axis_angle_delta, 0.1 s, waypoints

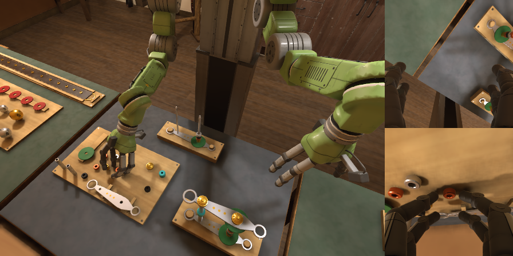R 571 -128 896, 56 -13 -82, 22 98 0, 30, tips 18 -23 147, 18 23 147, -18 23 147, -18 -23 147. L 422 395 1081, 0 0 -100, 59 -81 0, 126, tips 18 74 147, 18 -74 147, -18 -74 147, -18 74 147. Base. Camera 768 258 1540, -57 -28 -77, -45 89 1

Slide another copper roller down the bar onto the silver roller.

right position: -0.1 0.1 -0.1; rotation: 0.41 -0.02 0.91 0.9; gripper: 2.9; thumb: 0.0 0.2 0.0; index: 0.0 -0.2 0.0; middle: 0.0 -0.2 0.0; ring: 0.0 0.1 0.0
left position: 0.0 0.0 0.0
base: -0.1 0.0 0.0
